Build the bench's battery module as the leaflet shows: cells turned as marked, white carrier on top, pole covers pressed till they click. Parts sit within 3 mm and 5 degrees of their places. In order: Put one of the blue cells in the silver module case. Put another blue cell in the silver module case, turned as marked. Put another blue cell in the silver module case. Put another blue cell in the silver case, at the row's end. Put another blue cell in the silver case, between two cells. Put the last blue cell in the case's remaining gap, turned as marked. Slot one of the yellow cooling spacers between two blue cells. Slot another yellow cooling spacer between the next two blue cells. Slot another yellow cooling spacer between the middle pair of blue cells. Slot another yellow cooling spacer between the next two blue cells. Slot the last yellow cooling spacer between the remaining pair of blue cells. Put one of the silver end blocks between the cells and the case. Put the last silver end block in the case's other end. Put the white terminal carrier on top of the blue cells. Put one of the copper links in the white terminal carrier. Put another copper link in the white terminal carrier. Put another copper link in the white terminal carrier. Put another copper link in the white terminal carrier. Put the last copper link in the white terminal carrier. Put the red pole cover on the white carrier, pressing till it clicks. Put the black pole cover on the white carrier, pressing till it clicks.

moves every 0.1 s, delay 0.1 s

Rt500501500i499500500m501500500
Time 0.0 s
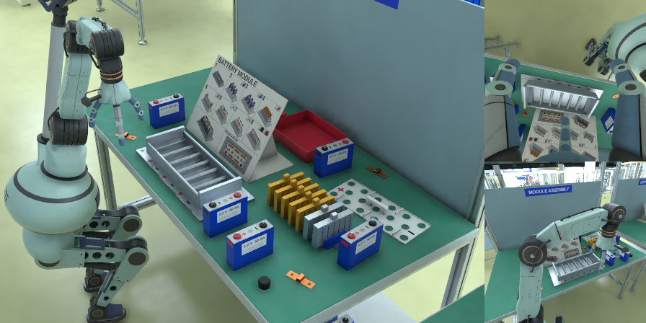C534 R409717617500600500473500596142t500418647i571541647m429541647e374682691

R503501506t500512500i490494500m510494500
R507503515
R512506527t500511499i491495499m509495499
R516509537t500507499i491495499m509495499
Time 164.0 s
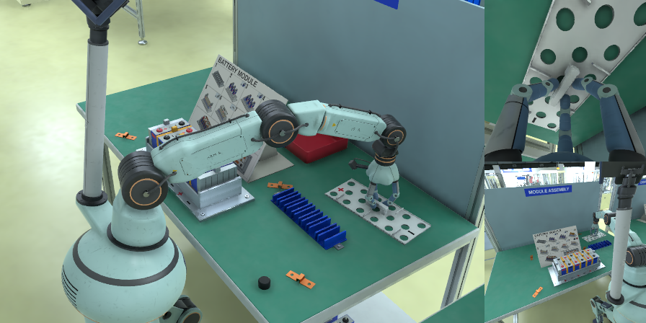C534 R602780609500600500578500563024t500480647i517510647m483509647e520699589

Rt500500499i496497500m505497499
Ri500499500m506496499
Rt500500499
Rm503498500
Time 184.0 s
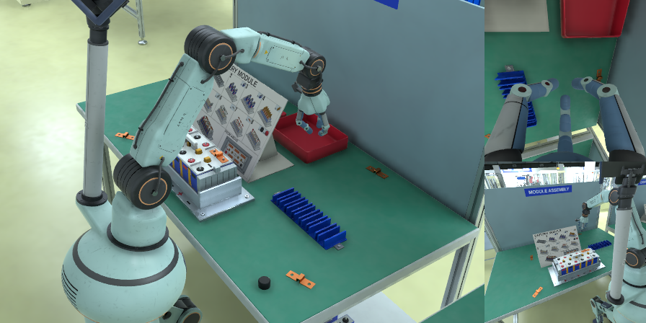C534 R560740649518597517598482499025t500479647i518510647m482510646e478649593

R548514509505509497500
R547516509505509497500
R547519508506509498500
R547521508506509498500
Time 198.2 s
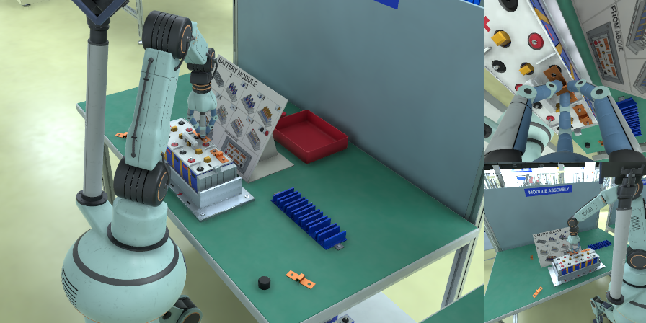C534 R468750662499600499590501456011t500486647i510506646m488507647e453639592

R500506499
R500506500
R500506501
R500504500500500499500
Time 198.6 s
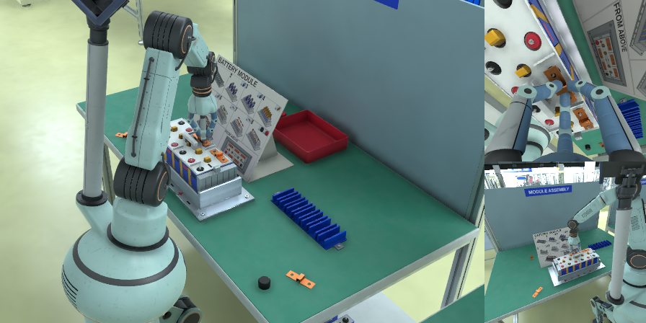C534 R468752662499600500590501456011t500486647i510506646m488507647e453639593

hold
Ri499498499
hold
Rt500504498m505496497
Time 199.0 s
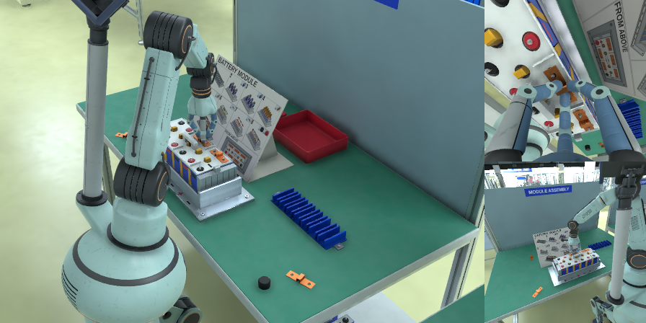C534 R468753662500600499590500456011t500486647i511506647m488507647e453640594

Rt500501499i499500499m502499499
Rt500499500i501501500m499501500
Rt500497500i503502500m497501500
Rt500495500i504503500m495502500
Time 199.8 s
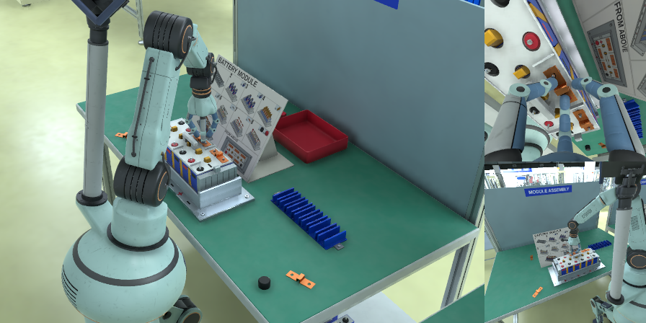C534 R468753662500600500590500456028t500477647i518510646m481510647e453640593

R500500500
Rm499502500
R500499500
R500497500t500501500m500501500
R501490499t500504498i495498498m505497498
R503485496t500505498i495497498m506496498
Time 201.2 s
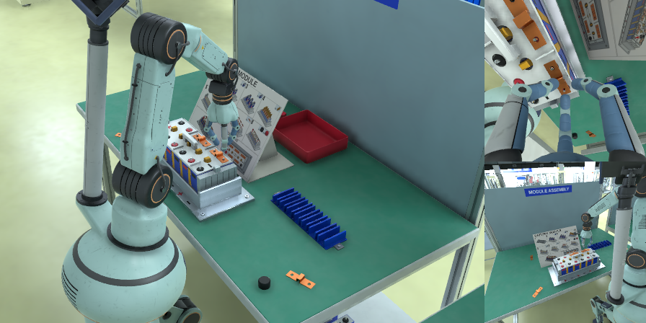C534 R484746639500600500592501461024t500480647i517510646m483510647e450635576

R529508456499497499500
R529509455499497499500
R528509455499497499500
R527510455499497499500
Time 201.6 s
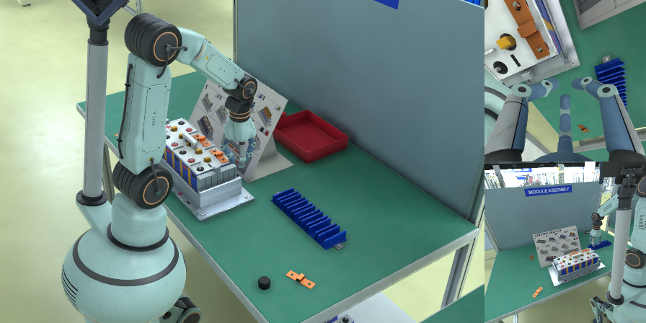C534 R498750617500600501594501466025t500479647i518510647m483510647e447634572

R526511455499496499500
R526512455
R526512455498497500500
R526512455498496499500
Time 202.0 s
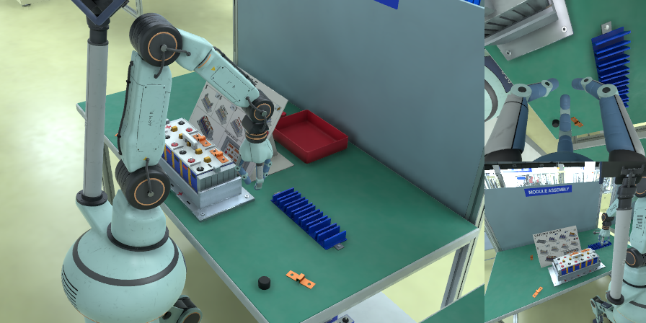C534 R509754597500600501595501470025t500479647i518510647m483510647e448634573

R525513454499497499500
R523513455499497499500
R524514454499497499500
R523515454499497500500
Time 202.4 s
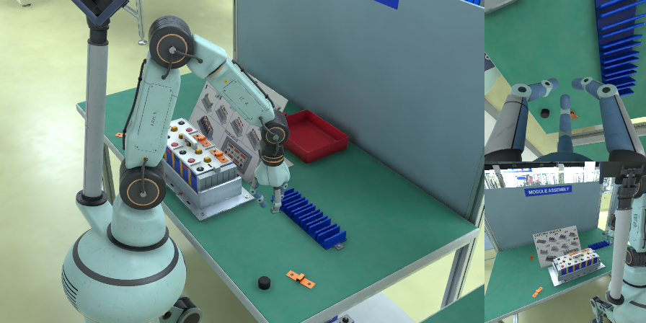C534 R519760577500600501597500475025t500479647i518510647m483510647e457636574

R523516453498497500500
R522516453498497499500
R521516454499497499500
R520518454499497499500
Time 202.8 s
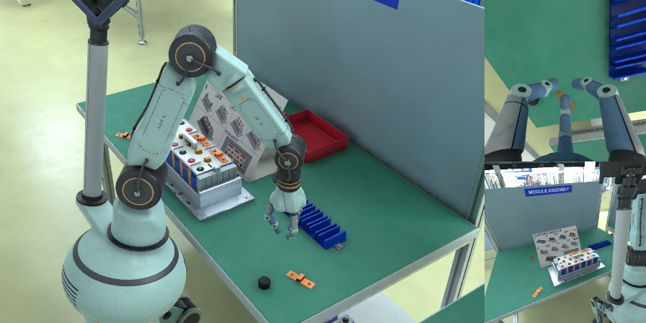C534 R528766559500600500598500479025t500479647i518510647m483510647e469640570

R518519458499497499500
R516519463499497500500
R512517473
R507515482
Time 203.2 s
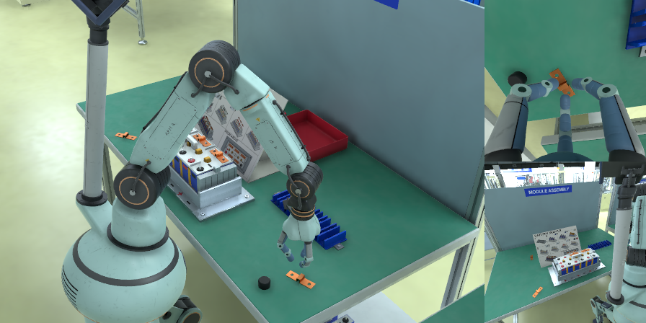C534 R536774539500600500599500484025t500479647i518510647m483510647e482646562

R504509491
R501503498
hold
hold
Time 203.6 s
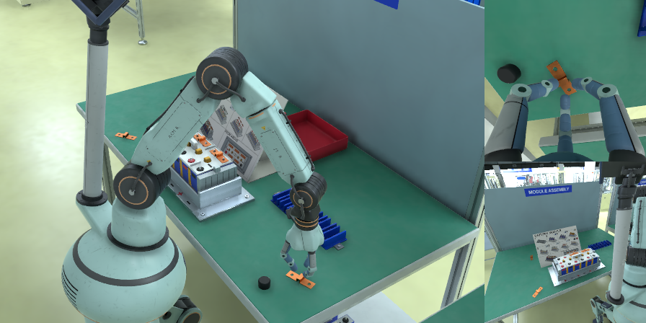C534 R537777536500600500599500484025t500479647i518510647m483510647e486649560

R499506500
R499511500
R499510500
R500506500
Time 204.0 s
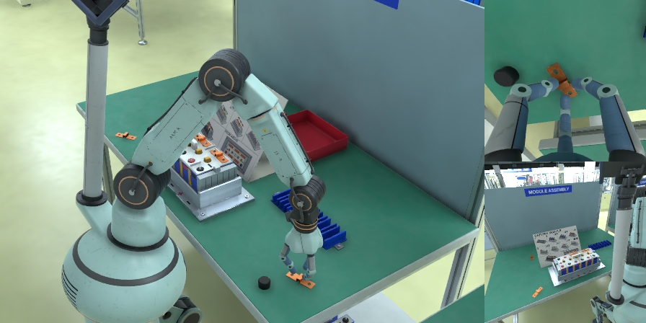C534 R537780536500600500599500484025t500479647i518510647m483510647e488650559

R500507500
R500509500
R500506500
hold
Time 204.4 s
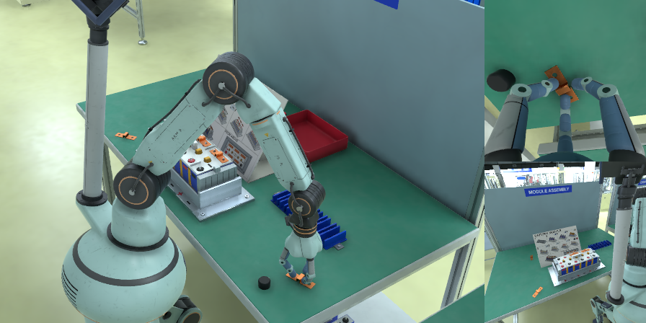C534 R537784536500600500599500484025t500479647i518510647m483510647e490651559

hold
Rt500505500i496498500m504497500
hold
Rt500505500i496497500m505497500
Rt500505500i496497500m505498500
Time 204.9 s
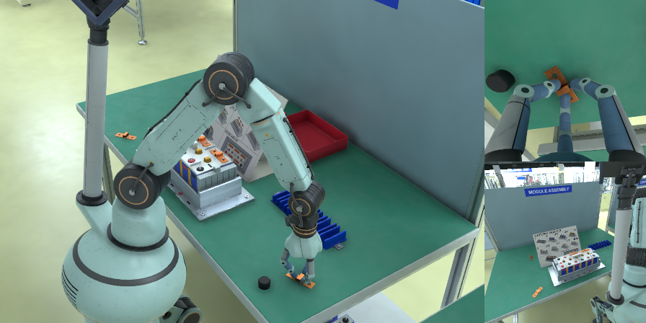C534 R537784536500600500599500484018t500483647i515509647m486508647e490652559

Rt500502499i498499499m502499499
Rt500504498i495497497m506497497
hold
Rt500505498i495497498m506496497
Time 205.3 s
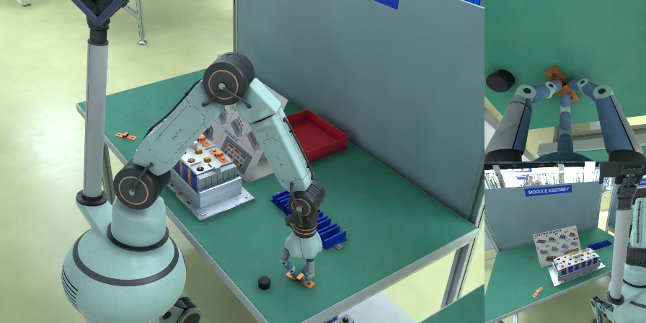C534 R537784536500600500599500484012t500486646i512507646m488507647e490652559

Rt500503499i497499499m504497498
hold
Ri498499499m503496498
R500495500
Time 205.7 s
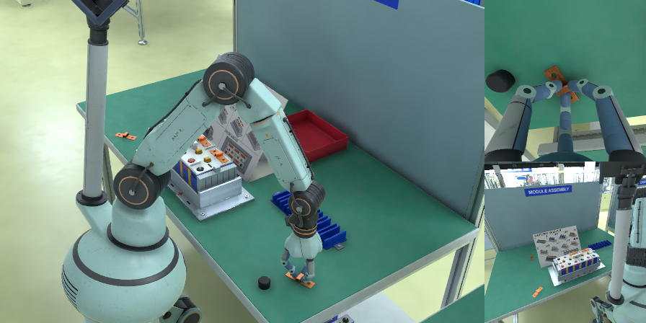C534 R537784536500600500599500484012t500486646i512507646m488507646e490652559

R500486502
R500478511500501500500
R500474523500502500500
R498472536500502500500
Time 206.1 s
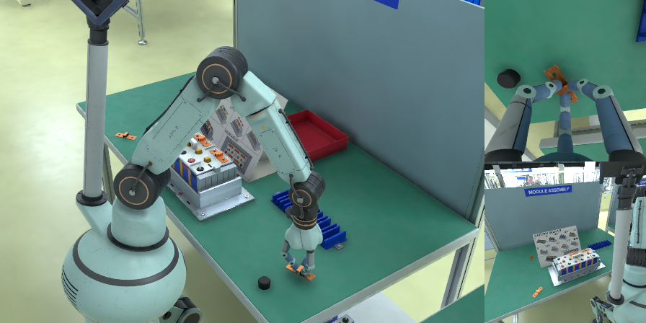C534 R537777539500600500599500483012t500485647i512507646m488507646e486649560

R496473544500503500500
R493476548500504501500
R491478550500504501500t500505498m504496498
R488480550501504501500i497498499
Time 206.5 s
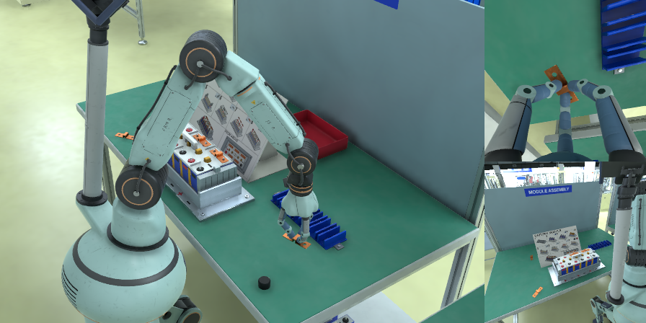C534 R535767556500600499598500479012t500485647i512507646m488507646e476642569

R484481549501504501500
R480482548501504501500m505495497
R477483547501504501500
R474484547501504501500
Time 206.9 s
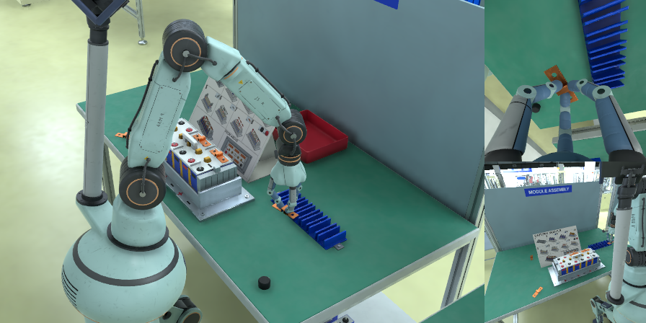C534 R528757580499600498596500472012t500486646i512507646m488507647e464638574

R471485545500504501500
R469486542501504501500
R465486542501504501500
R463488539501504502500
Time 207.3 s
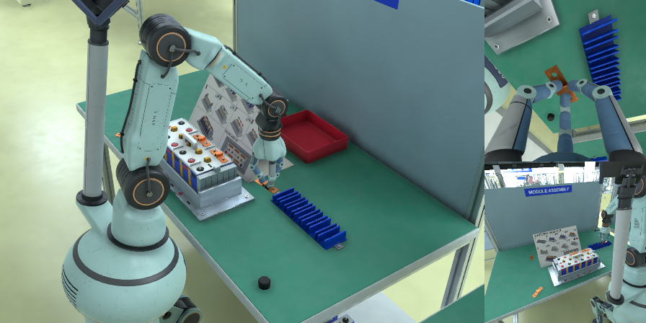C534 R515751599499600498594500466012t500486646i512507646m488507647e453635575

R461488538501504502500
R459489536501504501500
R457490534500504501500
R456492532501503502500
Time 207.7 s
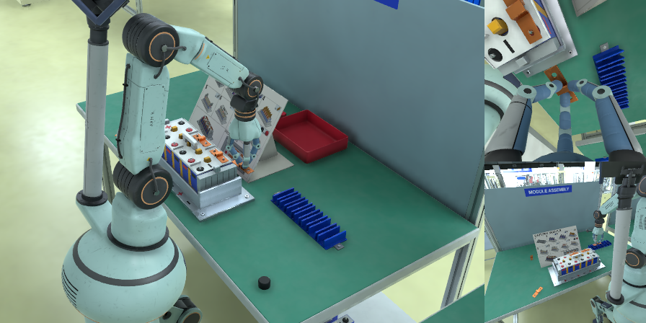C534 R498746616499600498592500461012t500486646i512507646m488507647e446633571

R455492530501503502500
R453493529501504502500
R451495527500504502500
R452497525500503502500
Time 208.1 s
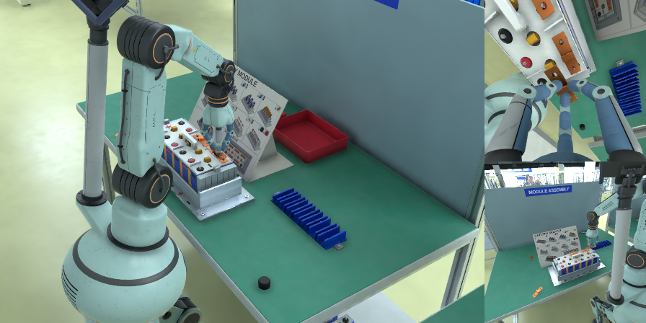C534 R480742627498600498590501456012t500486646i512507646m488507647e444633566

R455499523501502502500
R462502518500502502500
R473505512500502502500
R484506507
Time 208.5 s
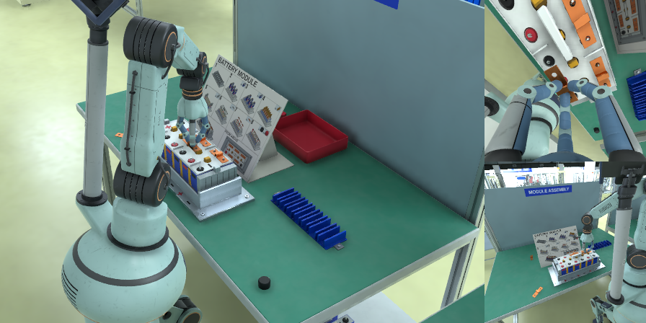C534 R460742638497600497588501453012t500486646i512507646m488507647e446633567

R493503503
hold
hold
hold
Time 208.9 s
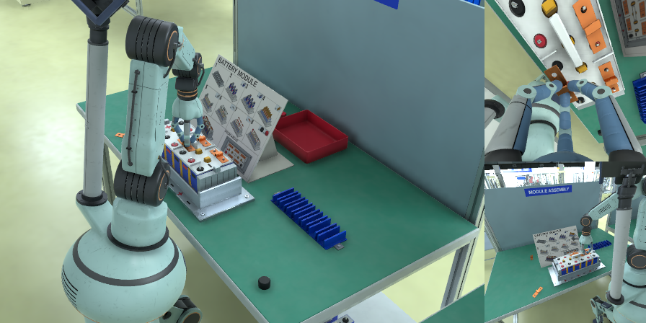C534 R457743639496600498588502452012t500486646i512507646m488507647e447633569

R500511499501498498500t500505497i498499499
R499520499501496497500
R499516500501497498500
R500510500
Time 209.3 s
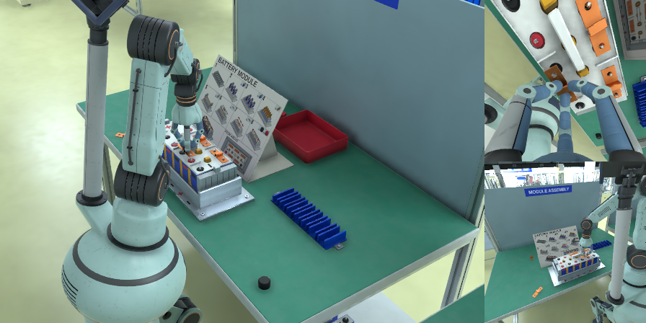C534 R457749639499600498589500455012t500486646i512507646m488507647e447634571

R500508499
R500507499
R500507500
R500506500
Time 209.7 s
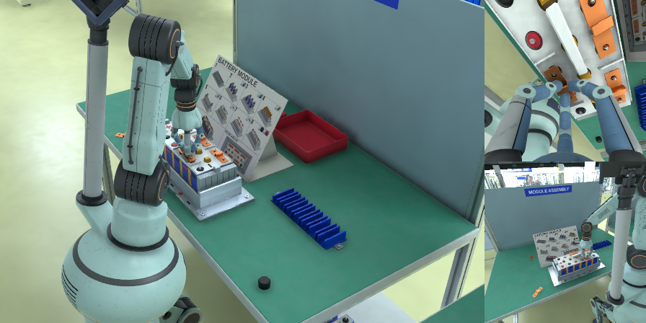C534 R457752639499600499590500456012t500486646i512507646m488507647e448634573

R500504501
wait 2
Rt500502500i499499500m503498499
Rt500499500i499500500m501500500
Rt500498500i502501500m498501500
Rt500496500i504502500m496502500
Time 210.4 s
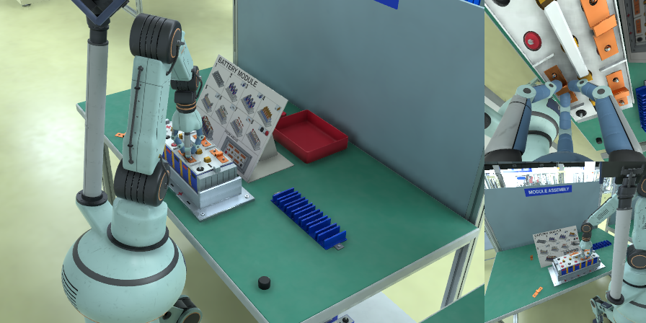C534 R457753639499600499590500456013t500485646i512507646m488507646e448634575

R500501500t500493500i507504500m492504500
Rt500492500m492505500
Rt500492500m492505500
Rt500494501i503502501m494504501
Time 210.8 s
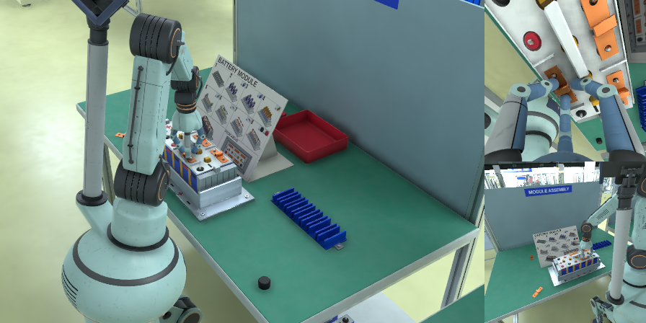C534 R457753639499600499590500456026t500478646i517510646m482510646e448634575

Rt500496501i503502501
Rt500499500i501500500m501500500
R500500500t500504499i496498499m505497499
R500499500i496498498
R500495500t500504499
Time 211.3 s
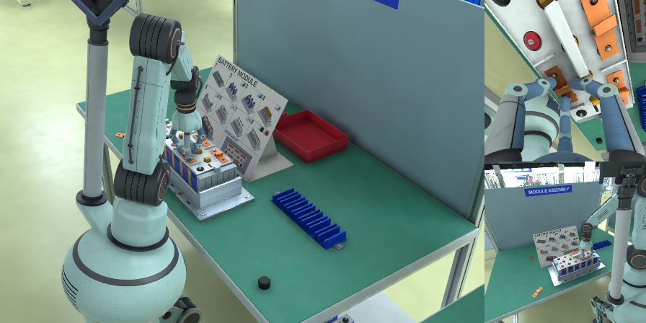C534 R457753639499600499590500455027t500476646i516509646m481511646e448634574

R500488500t500503499m503499499
R498482502500498499500t500501501i504502502m499501501
R493476505500495499500t500500501i501500501m501500500
R487479509500491500500t500501500i498499500m503498499
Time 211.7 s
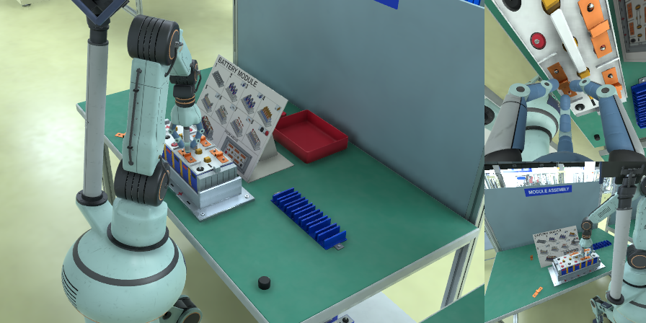C534 R457749639500600499590500457021t500480645i514508644m484510645e447634571

R482487513500488501500t500500501i500500501m500500501
R482497513499488500500t500503499i497498499m503498499
R488506509500492500500t500500501i504502502m497501502
R494508505500495501500i503502501m498501501
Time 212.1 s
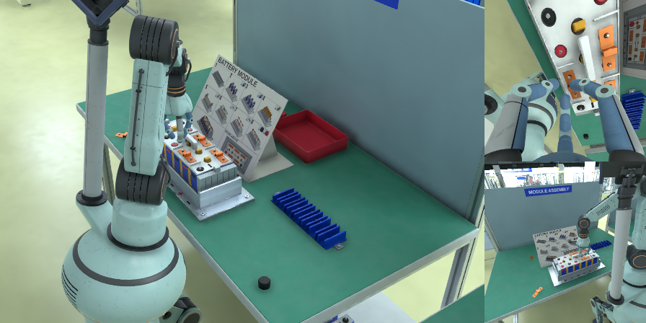C534 R449743645501600499596499473019t500481646i514508645m485509645e447634571

hold
Rt500499500
R500500500
hold
B500501500
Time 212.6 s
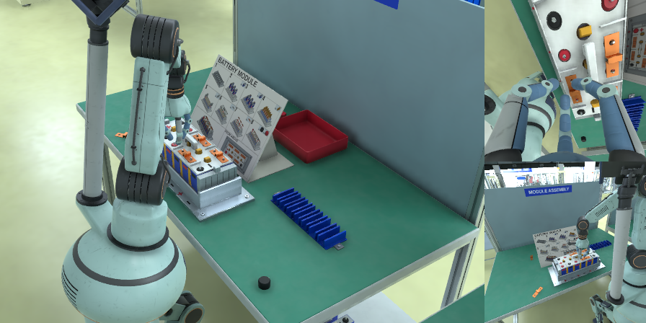C534 R448745645500600499597500476025t500479646i517510647m483510646e448634574

B500504500
B500508500
B500512500
B500517500
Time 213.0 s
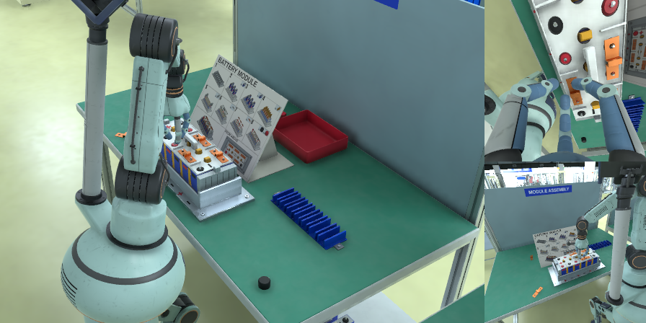C534 R447744647499600499597500476025t500479646i517510647m483510646e447634575

B500521500
B500523500
B500526500
B500530500
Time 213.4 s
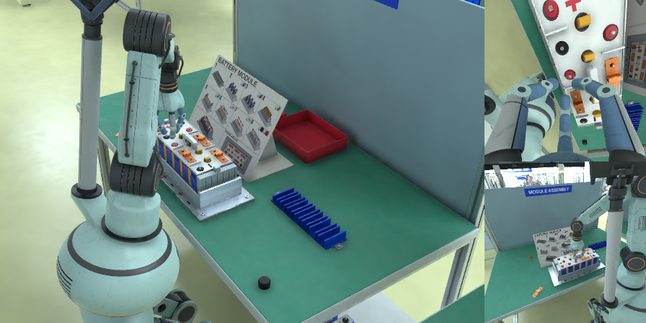C534 R442745655499600499597500476025t500479646i517510647m483510646e442634582

B500532500
B500534500
B500536500
B500537500
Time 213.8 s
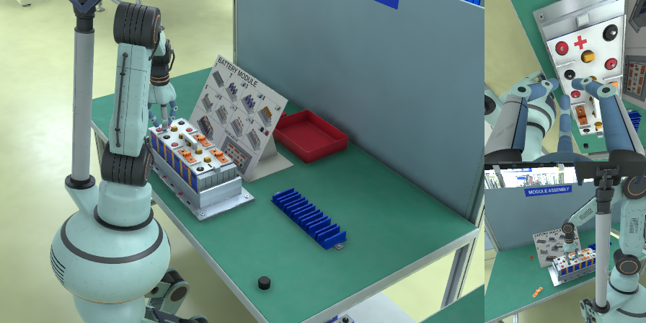C534 R434745667499600499597500476025t500479646i517510647m483510646e435634594

B500537500
B500537500
R500500499 B500538500
B500537500
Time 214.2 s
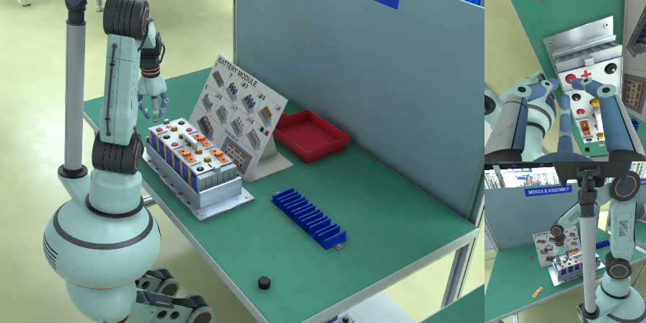C534 R426744681499600499597500476025t500479646i517510647m483510646e426634608

B500535500
B500533500
B500532500
B500529500
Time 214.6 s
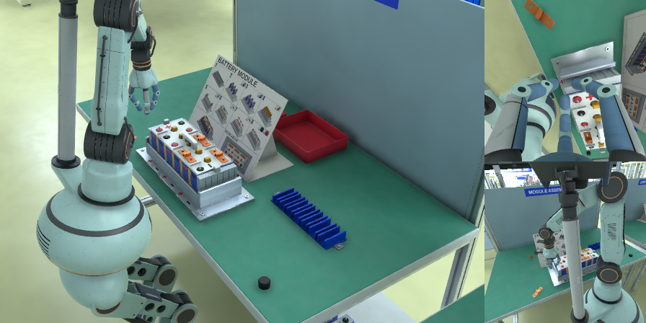C534 R417745694499600499597500476025t500479646i517510647m483510646e417634621

B500525500
B500522500
B500519500
B500516500
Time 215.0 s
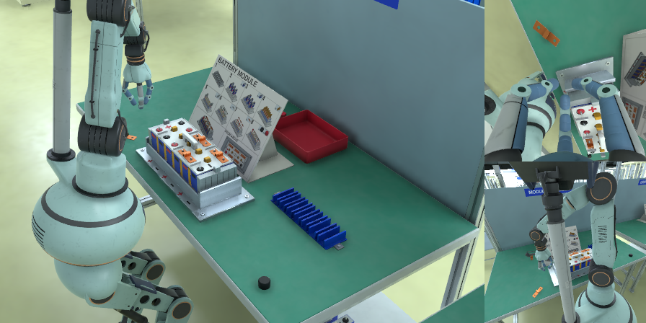C534 R411745703499600499597500476025t500479646i517510647m483510646e411634631

B500511500
B500507500
hold
hold
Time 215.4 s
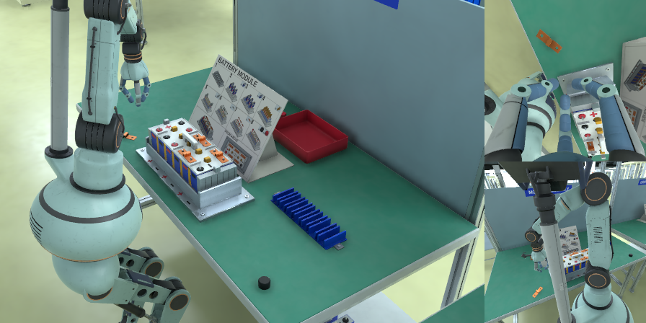C534 R409745707500600499597500476025t500479646i517510647m483510646e408634635

hold
hold
hold
R495507503500497500500
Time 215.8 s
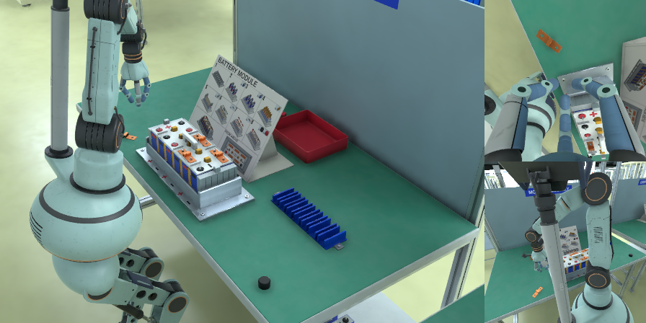C534 R409745707499600499597500476025t500479646i517510647m483510646e408634635

R490516507500493500500
R485525511500489500500
R481532514501487500500
R479537515501486500500
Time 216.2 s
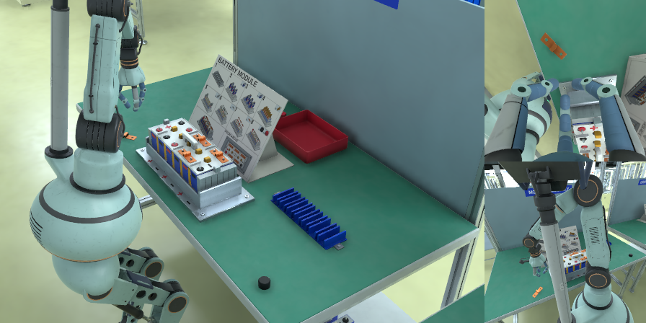C534 R404753711500600498599500488025t500479646i517510647m482510646e408635643

R479540514501485500500
R481540513501486500500
R485537510501490500500
R490529506501494500500
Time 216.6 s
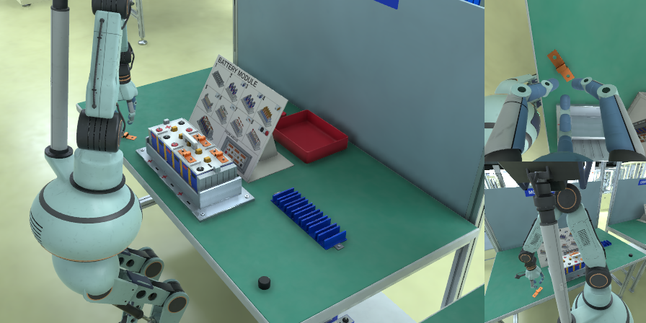C534 R395770717501600499600499509025t500479646i517510647m482510646e406640661

R495520503500497501500
R499510501500498501500
hold
R500500500
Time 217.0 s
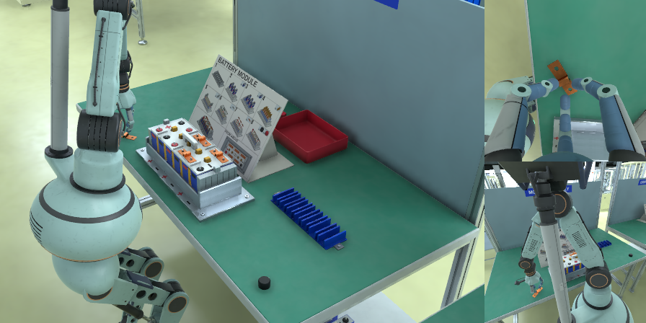C534 R393778718500600499599500514025t500479646i517510647m482510646e405645670

hold
R500501500
R499506501
R499511501501500499500
R499509501
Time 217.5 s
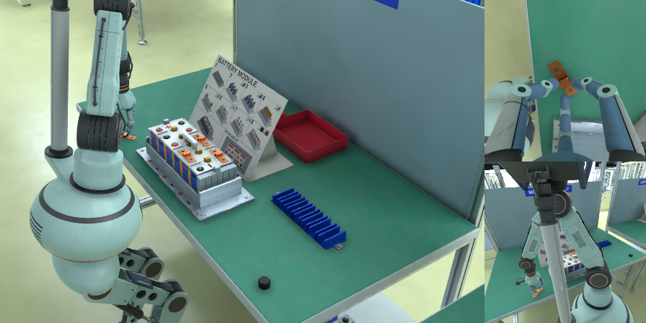C534 R393778718500600499599500514025t500479646i517510647m482510646e405645671

R500505500
R500507500
R500509500
R500506500
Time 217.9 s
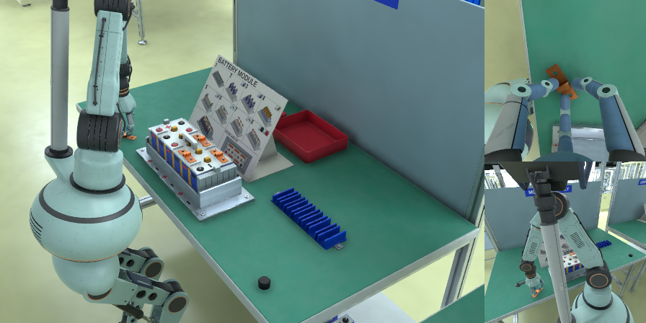C534 R393783719501600500599499514025t500479646i517510647m482510646e405647674

hold
hold
Rt500505500i496497500m504498500
hold
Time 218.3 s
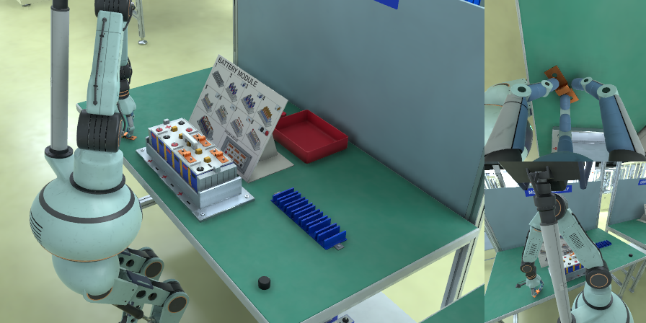C534 R393784719501600500599499514025t500479646i517510647m482510646e405648675

Ri496497500m504498500
Rt500505500i495497500m504498500
Rt500501499i498499499m502499499
Rt500504498i494497497m506497497
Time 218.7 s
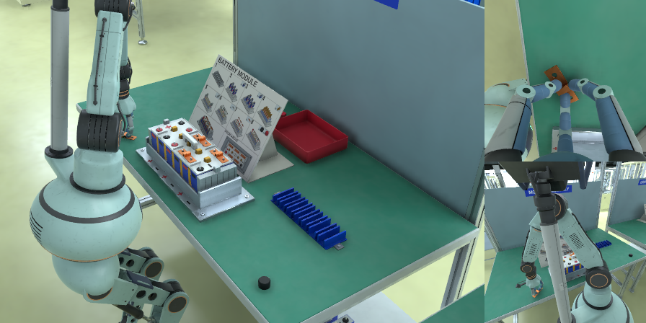C534 R393784719501600500599499514015t500485646i513507647m486508647e405647675

Rt500503498i496498497m504497497
Rm504497498
Ri498499499
hold
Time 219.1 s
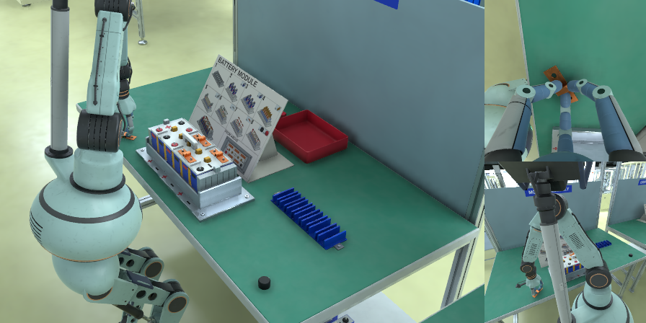C534 R393784719501600500599499514012t500486646i511506645m488507646e405647675

hold
Rm502497499
hold
R501500499
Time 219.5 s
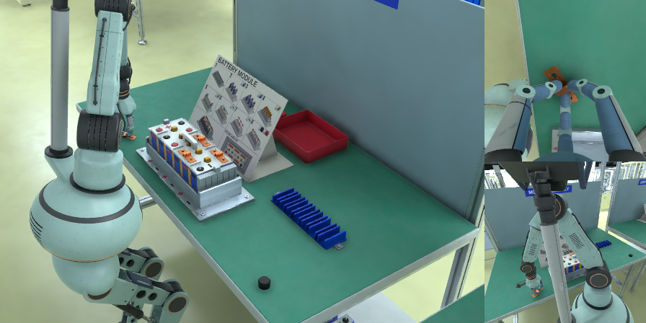C534 R393784719501600500599499514012t500486646i511506646m488507646e405647675

hold
R500500500
hold
hold
R500490500
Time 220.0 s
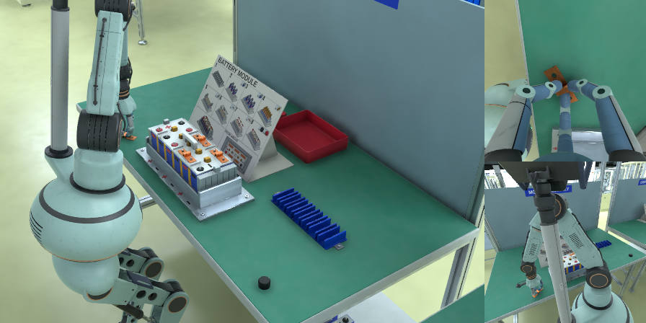C534 R393784719501600500599499514012t500486646i511506646m487507646e405647675

R502479499500501500500
R509468496500502500500
R516461494500504500500i499499500m503497498
R525460491499507500500
